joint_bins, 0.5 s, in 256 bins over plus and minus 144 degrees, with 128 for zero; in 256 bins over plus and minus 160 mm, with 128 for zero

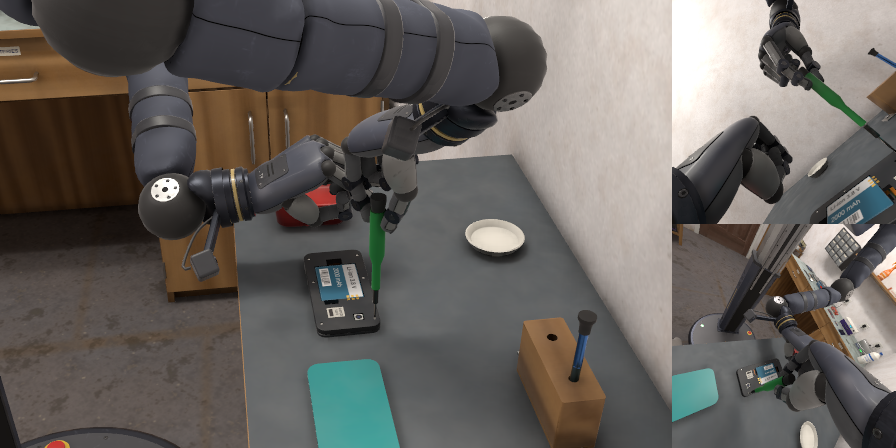R joints 69 31 -93 65 118 -82 -118, 501 -152 1020, 1 9 -100, -80 60 4, 1, tips 14 38 124, 15 62 125, 7 45 62, -10 43 56, -21 40 52. L joints 21 -2 -84 60 -76 -89 106, 489 -36 961, 83 26 -49, -51 2 -86, 0, tips 21 -44 81, 17 -48 124, 6 -44 74, -10 -40 66, -23 -38 60. Torso joints 920. Base. Camera 509 -868 1489, -6 83 -56, 100 7 -1

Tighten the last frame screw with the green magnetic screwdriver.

126 134 129 136 129 140 142 0 128 128 128 128 128 128 128 128 128 128 128 128 128 128 128 128 128 128 128 128 128 128 0 128 128 128 128 128 128 128 128 128 128 128 128 128 128 128 129 128 128 128
